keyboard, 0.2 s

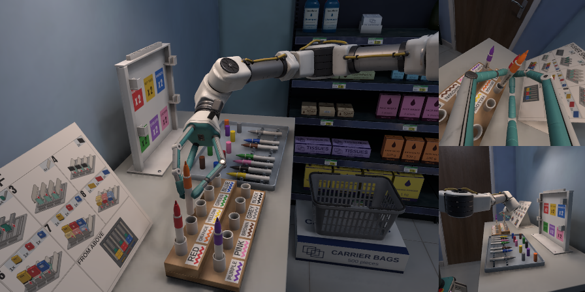R -75 355 492, -18 37 -91, -98 0 19, 9, tips 0 -17 200, 6 5 198, -7 5 198. Base. Camera 487, -1 46 89, 100 3 0

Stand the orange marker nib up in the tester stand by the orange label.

> f9 s3 i1 x9
